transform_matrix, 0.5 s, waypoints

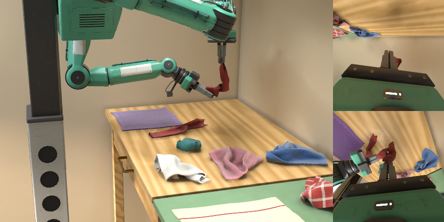R 598 98 449, 0 -4 -100, 88 -47 2, 3. L 550 98 307, 76 -41 -50, 49 87 2, 2. Base. Camera -136 -1748 846, 25 92 -30, 97 -26 0
right matrix: 0.474 0.880 -0.002 0.598 0.880 -0.474 -0.042 0.098 -0.038 0.018 -0.999 0.449; gripper: 0.003
left matrix: -0.428 0.488 0.760 0.550 0.262 0.872 -0.413 0.098 -0.865 0.022 -0.502 0.307; gripper: 0.002
base: 0.000 0.000 0.000

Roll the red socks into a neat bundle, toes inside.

right matrix: 0.148 0.989 0.028 0.598 0.985 -0.145 -0.099 0.100 -0.093 0.042 -0.995 0.469; gripper: 0.004
left matrix: -0.459 0.487 0.743 0.565 0.252 0.874 -0.416 0.115 -0.852 -0.004 -0.524 0.323; gripper: 0.000
